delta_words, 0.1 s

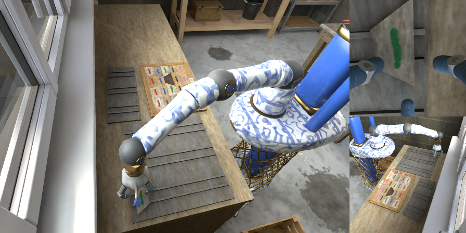R -67 744 291, -1 100 0, -95 -1 32, 65, tips 0 -39 147, 36 20 147, -36 20 147. Base. Camera 781, 7 76 65, 100 -10 0

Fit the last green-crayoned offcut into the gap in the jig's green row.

R left 1 down 1 near 4 ccw 1i500501500m500500500
